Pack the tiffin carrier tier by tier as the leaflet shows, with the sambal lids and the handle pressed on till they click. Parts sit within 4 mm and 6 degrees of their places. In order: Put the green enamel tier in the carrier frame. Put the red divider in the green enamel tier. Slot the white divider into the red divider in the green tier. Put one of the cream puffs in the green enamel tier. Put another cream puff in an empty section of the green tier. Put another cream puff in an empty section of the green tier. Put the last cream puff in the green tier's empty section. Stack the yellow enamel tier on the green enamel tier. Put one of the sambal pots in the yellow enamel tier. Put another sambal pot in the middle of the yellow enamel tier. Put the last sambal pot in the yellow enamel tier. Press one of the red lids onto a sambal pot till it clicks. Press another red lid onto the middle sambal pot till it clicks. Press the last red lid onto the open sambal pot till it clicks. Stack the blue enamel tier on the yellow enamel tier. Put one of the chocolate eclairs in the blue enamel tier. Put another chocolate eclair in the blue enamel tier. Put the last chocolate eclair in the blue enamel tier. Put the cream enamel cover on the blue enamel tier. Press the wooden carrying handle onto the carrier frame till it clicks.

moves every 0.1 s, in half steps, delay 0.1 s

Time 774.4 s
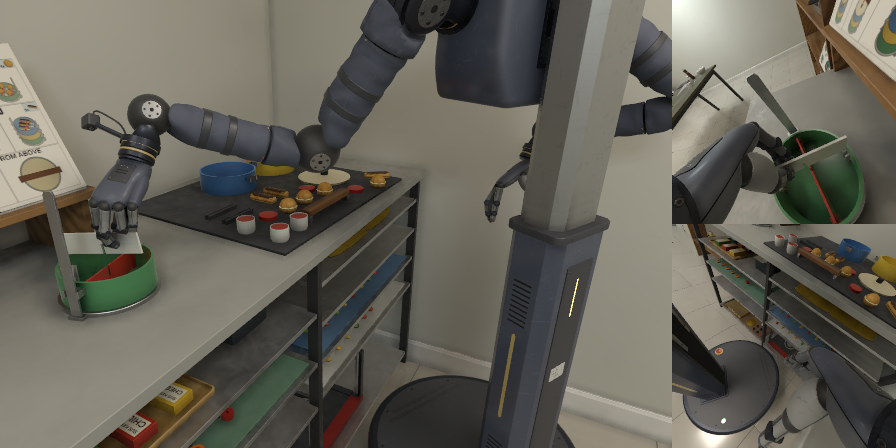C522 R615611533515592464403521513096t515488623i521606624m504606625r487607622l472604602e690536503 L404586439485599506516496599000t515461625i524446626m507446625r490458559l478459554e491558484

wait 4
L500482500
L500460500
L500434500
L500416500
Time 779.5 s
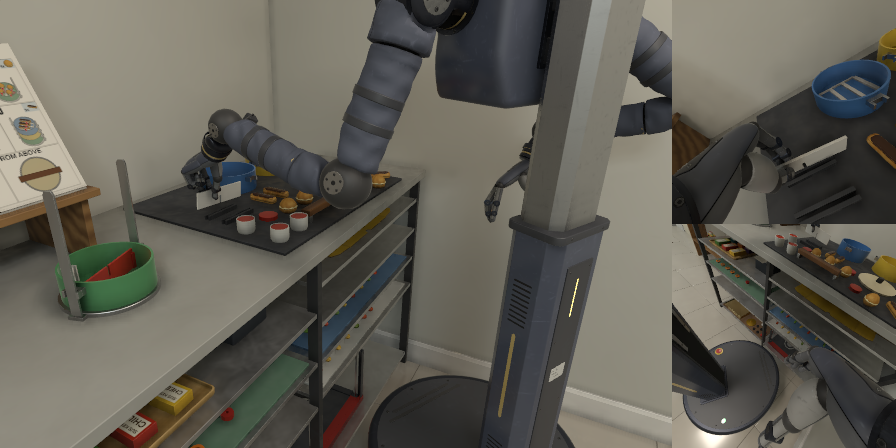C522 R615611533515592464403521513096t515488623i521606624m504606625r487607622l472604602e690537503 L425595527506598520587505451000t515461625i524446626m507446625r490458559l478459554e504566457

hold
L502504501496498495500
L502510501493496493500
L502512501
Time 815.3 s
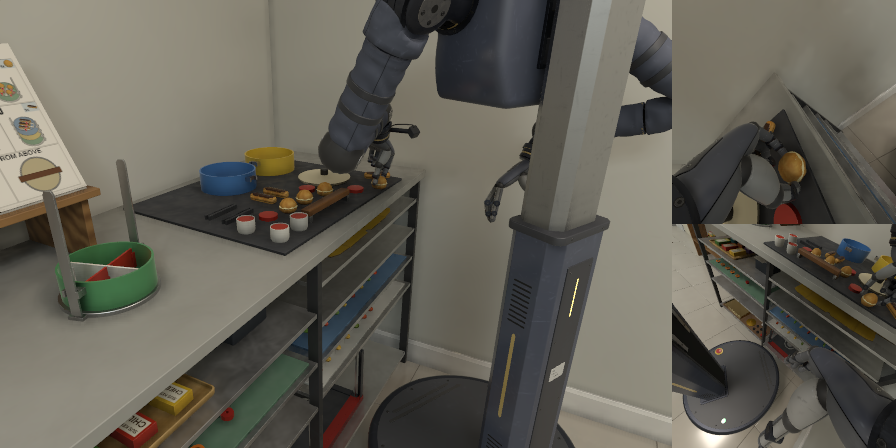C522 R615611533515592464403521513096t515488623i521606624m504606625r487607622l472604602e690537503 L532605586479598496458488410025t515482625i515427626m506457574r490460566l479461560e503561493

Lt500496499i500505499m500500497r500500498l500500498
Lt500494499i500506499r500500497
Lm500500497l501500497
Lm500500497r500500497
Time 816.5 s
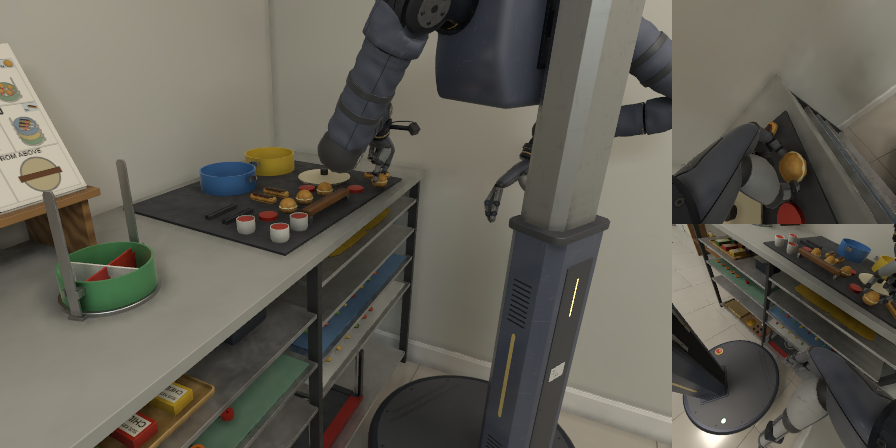C522 R615611533515592464403521513096t515488623i521606624m504606625r487607622l472604602e690537503 L532601586479598496458488410024t515481624i515428626m506456567r490458560l479460555e502560494

L500464500r500500499
L500460500m500500499
L500460500t501493499
L500466500
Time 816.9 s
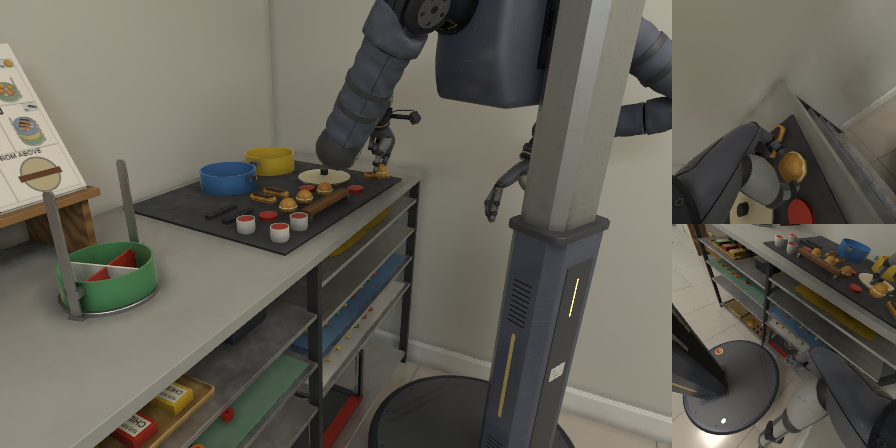C522 R615611533515592464403521513096t515488623i521606624m504606625r487607622l472604602e690537503 L532593586479598497458488410024t515481624i515428626m506456567r490458559l478460554e501559495

L500476500
L500488500
hold
hold
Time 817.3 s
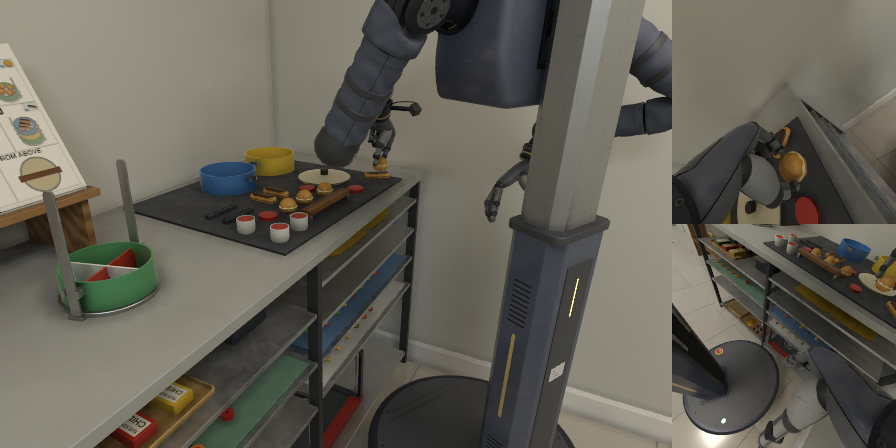C522 R615611533515592464403521513096t515488623i521606624m504606625r487607622l472604602e690537503 L532590586479598496458488410024t515481624i515428626m506456566r490459559l478460554e501558496

L485494490500496500500
L468488477500492500500
L445482460500488500500
L429478447500486500500
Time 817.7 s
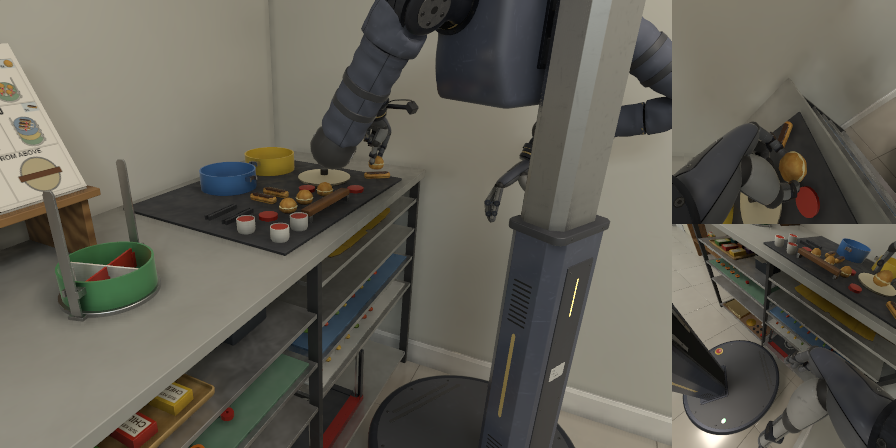C522 R615611533515592464403521513096t515488623i521606624m504606625r487607622l472604602e690537503 L526588582479598495463488408024t515481624i515428626m506456566r490459559l478460554e497559491

L417474437500482500500
L410472432499480502500
L409472431499480502500
L409472431498482499500
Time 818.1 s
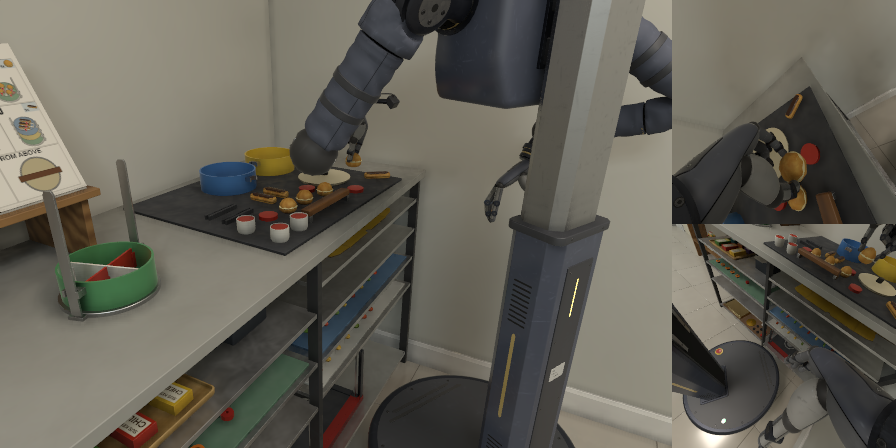C522 R615611533515592464403521513096t515488623i521606624m504606625r487607622l472604602e690537503 L507582568480598493476488404024t515481624i515428626m506456566r490459559l478460554e487557477

L409470431498482499500
L410470430499480502500
L411472428499480502500
L412472429500480500500
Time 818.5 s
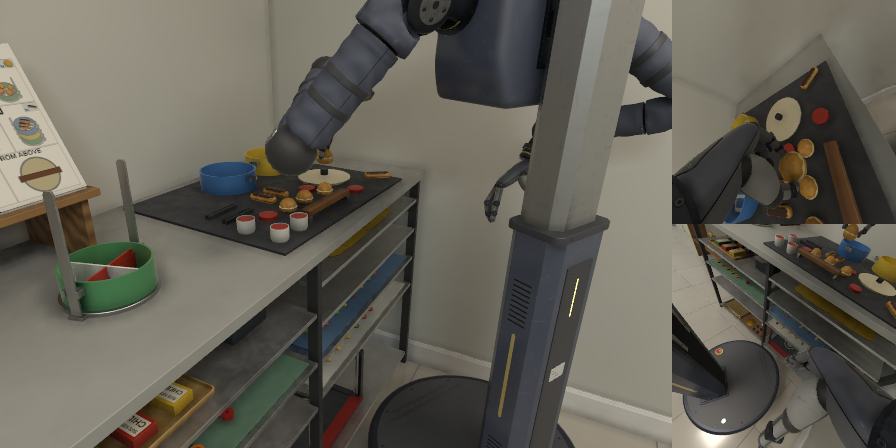C522 R615611533515592464403521513096t515488623i521606624m504606625r487607622l472604602e690537503 L488576552481598490490488401024t515481624i515428626m506456566r490459559l478460554e478551460

L412470429498480499500
L414470427497480501500
L413470425499480502500
L416470424500480500500
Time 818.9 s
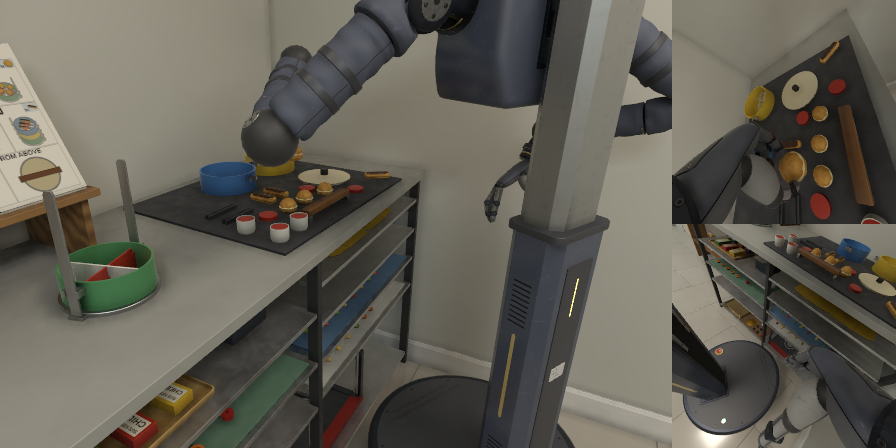C522 R615611533515592464403521513096t515488623i521606624m504606625r487607622l472604602e690537503 L469569537483598487505488401024t515481624i515428626m506456566r490459559l478460554e472541443

L417470422500480500500e490442420
L418470421500480500500e498444422
L419472419497480501500e505448427
L419470419497480501500e514460435
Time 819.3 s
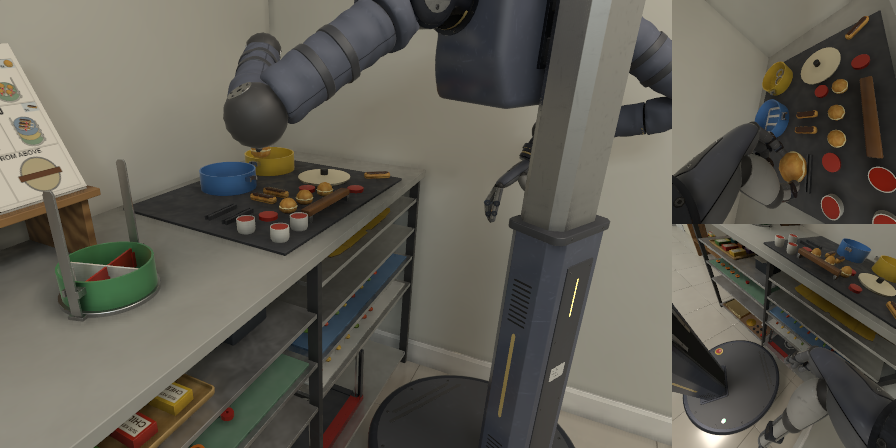C522 R615611533515592464403521513096t515488623i521606624m504606625r487607622l472604602e690537503 L452563519485598485520488403024t515481624i515428626m506456566r490459559l478460554e471529426

L420470417500480500500e525480447
L421470416500480500500e530498457
L425470413497480501500
L426470412497480501500
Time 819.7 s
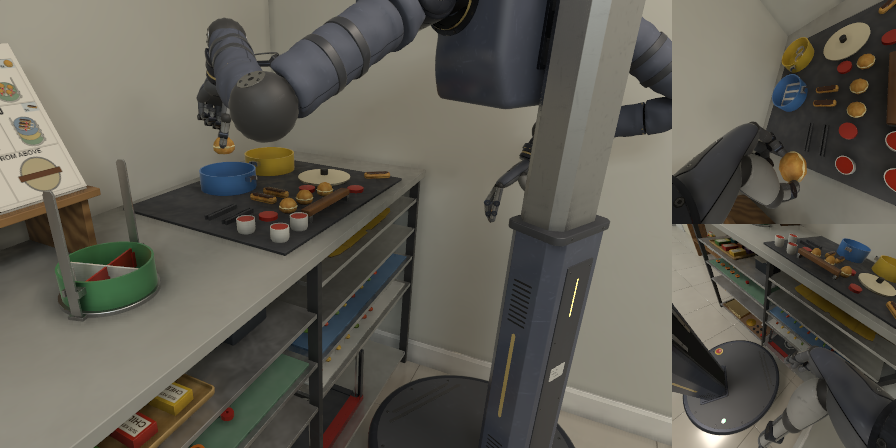C522 R615611533515592464403521513096t515488623i521606624m504606625r487607622l472604602e690537503 L435556502488598483533488406024t515481624i515428626m506456566r490459559l478460554e477527416

L427472410497480501500
L430472409497480501500
L431472408499480502500
L432472406500480500500
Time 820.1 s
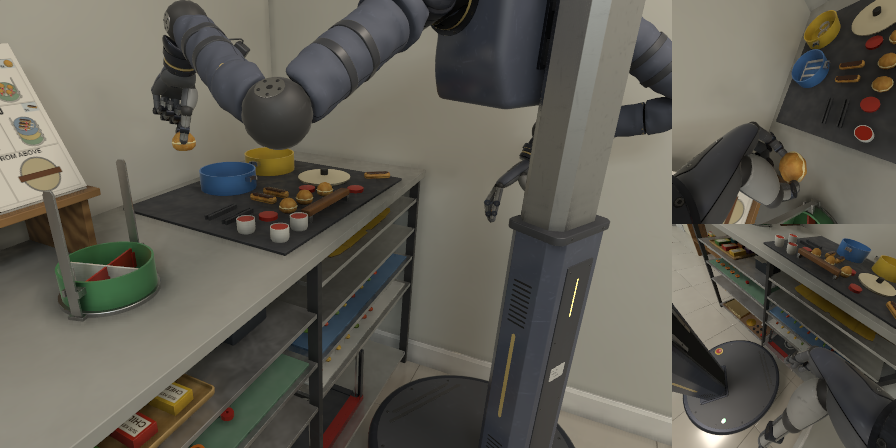C522 R615611533515592464403521513096t515488623i521606624m504606625r487607622l472604602e690537503 L420550482490598482547488412024t515481624i515428626m506456566r490459559l478460554e481528413

L436472404498480499500
L438472405497480501500
L435476405497480501500
L433484404497480501500
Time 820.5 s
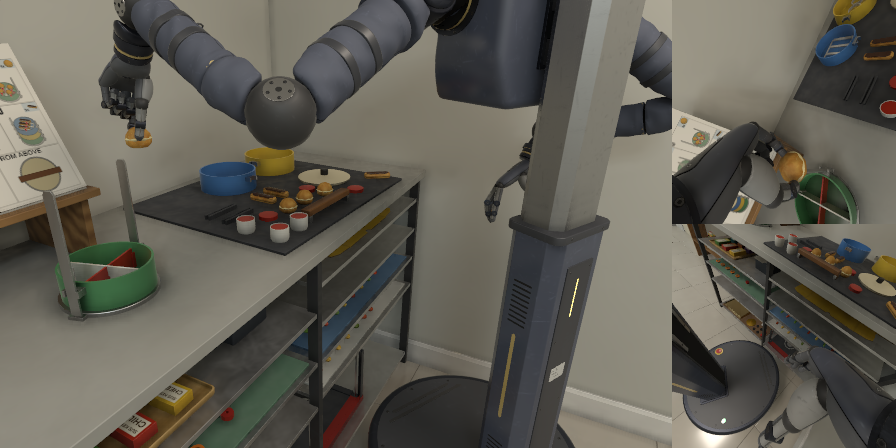C522 R615611533515592464403521513096t515488623i521606624m504606625r487607622l472604602e690537503 L406544462493598480559488420024t515481624i515428626m506456566r490459559l478460554e481527411

L433500404499480502500e493484496
L437522407500480500500
L446552418500482500500
L455578433497486501500
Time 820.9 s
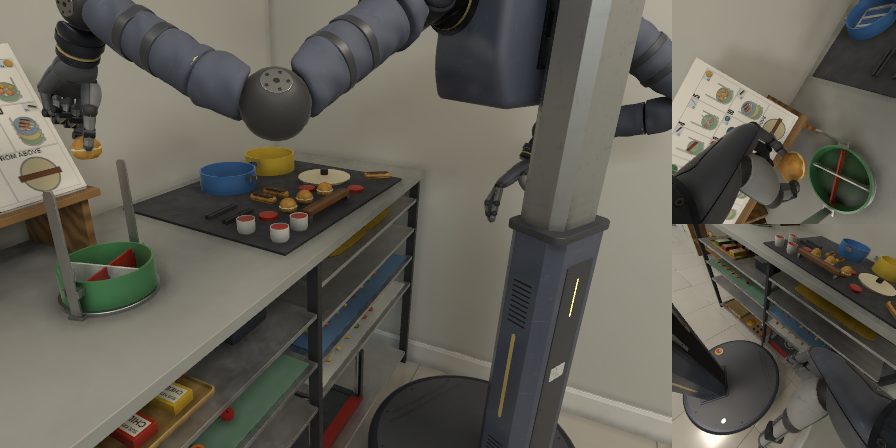C522 R615611533515592464403521513096t515488623i521606624m504606625r487607622l472604602e690537503 L393548442496598480570488429024t515481624i515428626m506456566r490458559l478460554e480525411

L468600453497490501500
L481612471499494502500
L490620486
L498620496
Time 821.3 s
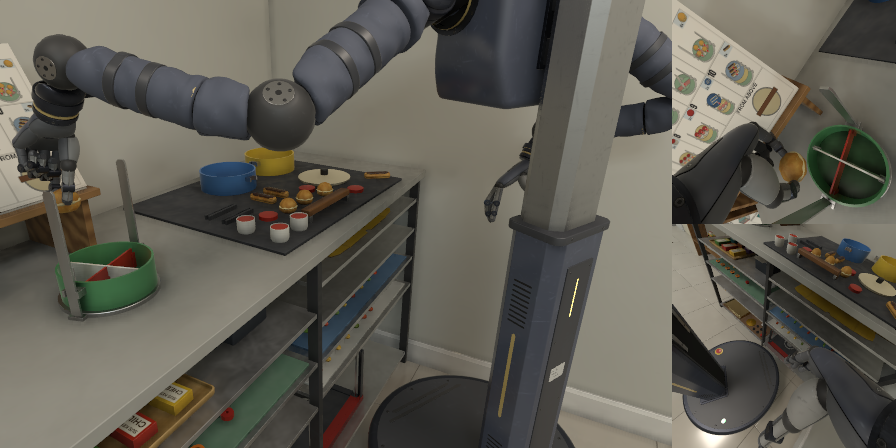C522 R615611533515592464403521513096t515488623i521606624m504606625r487607622l472604602e690537503 L388571434497598479573488433024t515481624i515428626m506456566r490459559l478460554e482530413

L502610501
L501594503
L501568503
L501544503
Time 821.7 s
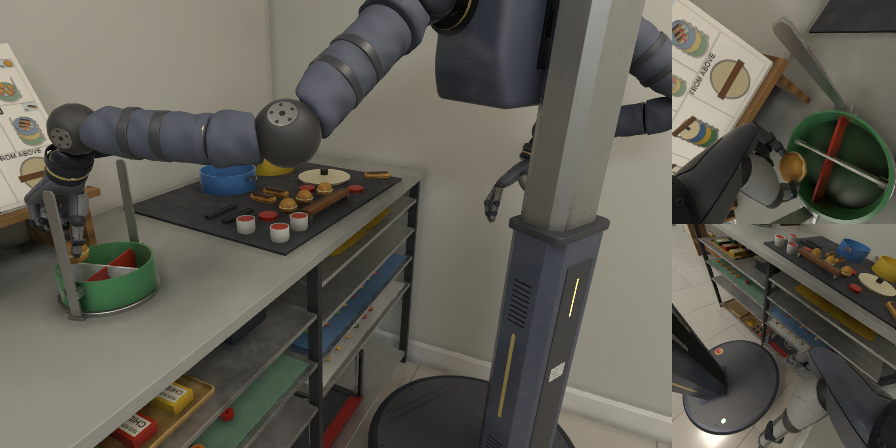C522 R615611533515592464403521513096t515488623i521606624m504606625r487607622l472604602e690537503 L388590434497598479573488433024t515481624i515428626m506456566r490459559l478460554e483537418

L502520501
L502506501
hold
hold
hold
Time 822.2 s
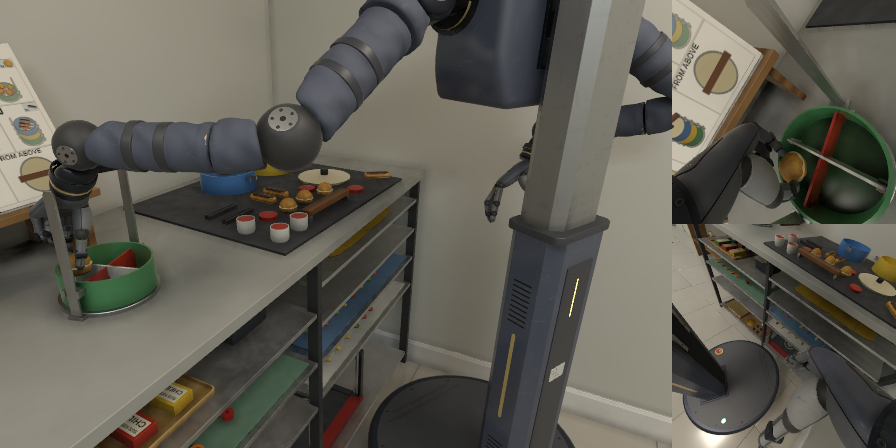C522 R615611533515592464403521513096t515488623i521606624m504606625r487607622l472604602e690537503 L388593435497598479573488433024t515481624i515428626m506456566r490458559l478460554e483537418

L502510501
L502522501
L499526502
L499524502
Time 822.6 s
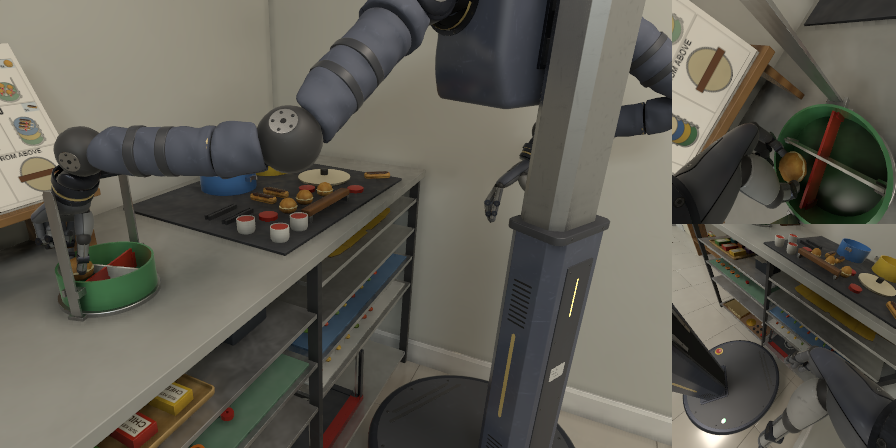C522 R615611533515592464403521513096t515488623i521606624m504606625r487607622l472604602e690537503 L388597435497598479573488433024t515481624i515428626m506456566r490458559l478460554e483538420

L500524500
L500522500
L502520501
L502518501t500495499i500505499
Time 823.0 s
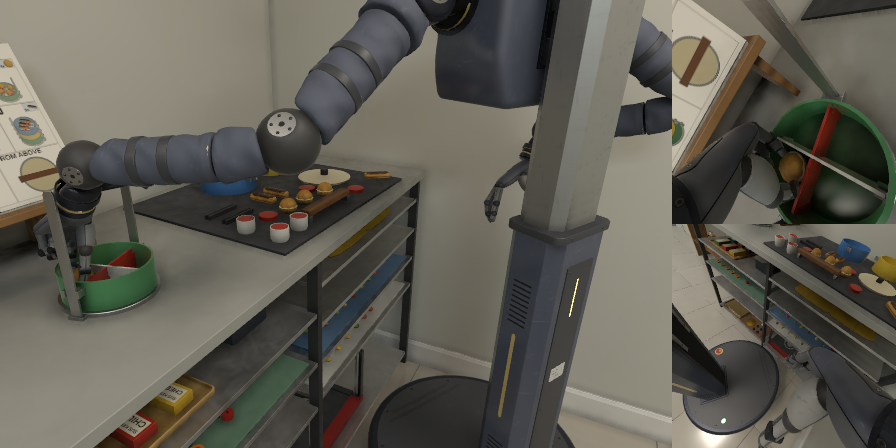C522 R615611533515592464403521513096t515488623i521606624m504606625r487607622l472604602e690537503 L388602435497598479573488433024t515480624i515428626m506456566r490458559l478460554e483540421

L500512500t500498500i500502500
Lt500501500i500499500
Lt501503500i501498500
Lt501504500i501497500
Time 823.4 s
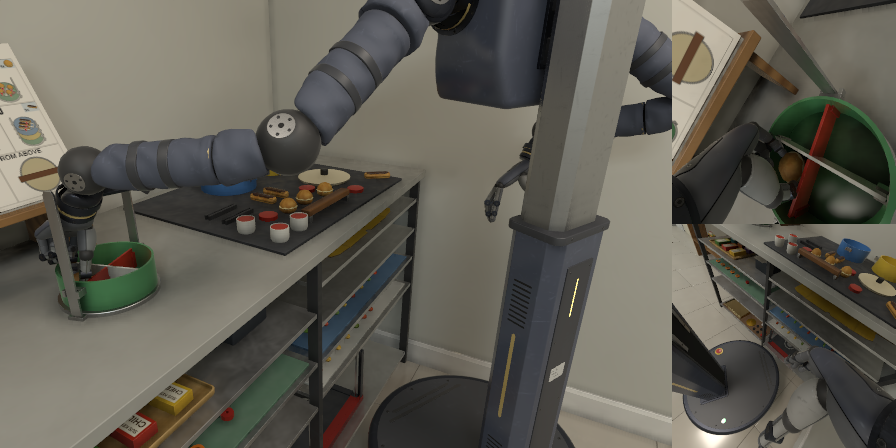C522 R615611533515592464403521513096t515488623i521606624m504606625r487607622l472604602e690537503 L388603435497598479573488433024t514481624i515427626m506456566r490458559l478460554e483540422

hold
hold
Lt501504500i500497500
Lt501505500i500496500
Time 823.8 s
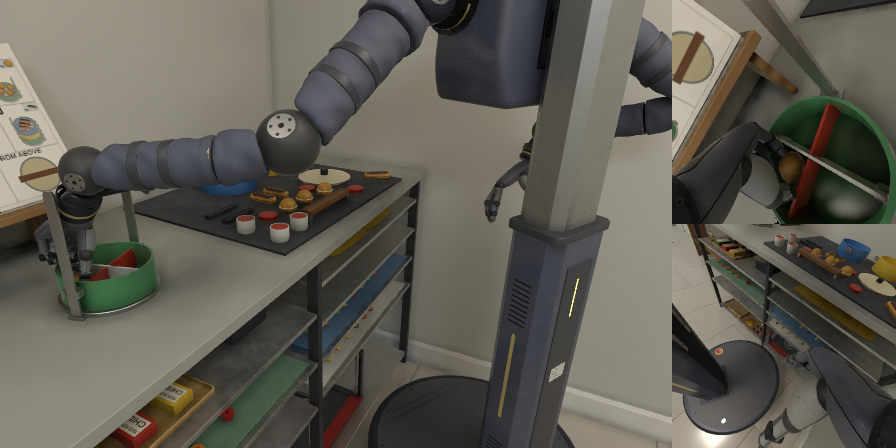C522 R615611533515592464403521513096t515488623i521606624m504606625r487607622l472604602e690537503 L388603435496598479573488433024t514481624i515427626m506456566r490458559l478460554e483540422

Lt502506500
Li500495500
Lt502507501
Lt503508501i501494500
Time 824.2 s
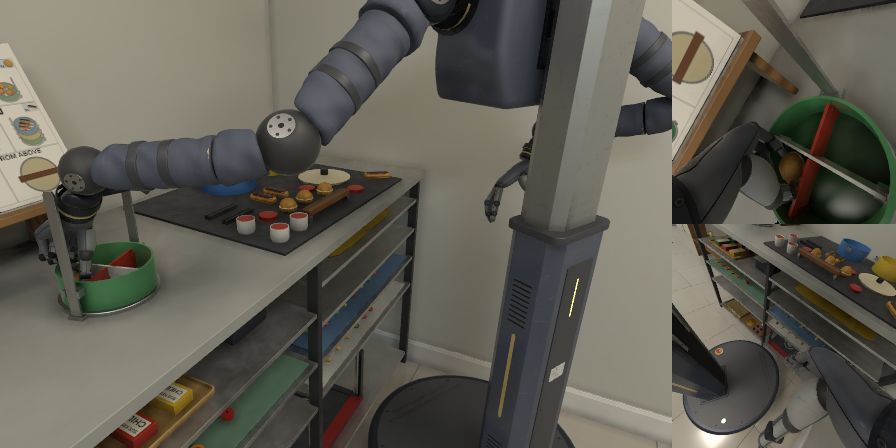C522 R615611533515592464403521513096t515488623i521606624m504606625r487607622l472604602e690537503 L388603435496598479573488433024t514481624i515427626m506456566r490459559l478460554e483540422

hold
Lt503509500i500493500
L503502499501500498500i500492500
Lt503510500
Lt503511500i500492500
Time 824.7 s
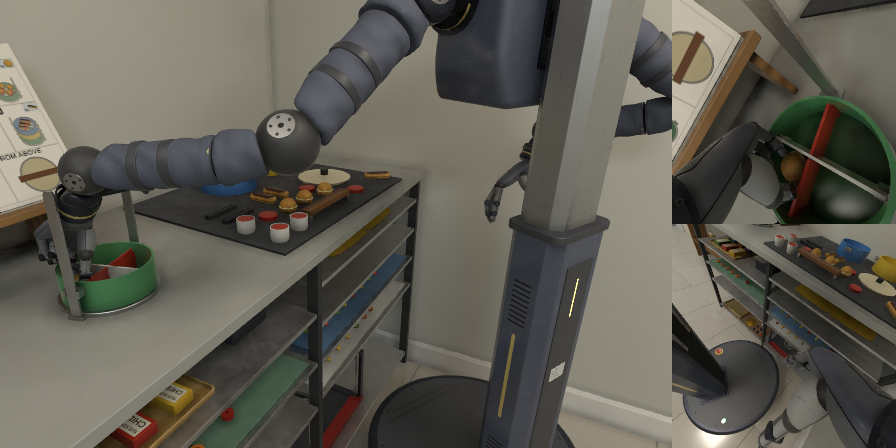C522 R615611533515592464403521513096t515488623i521606624m504606625r487607622l472604602e690537503 L388603435497598479573488433024t514481624i516427625m506456566r490459559l478460554e482540422

Li500491500
Lt503512500
L503504502t504512501
L503504502t504513501i500491501m500499501
hold
L503502502t505513500
L503486502i501492500
L503466502t505513500i501492500
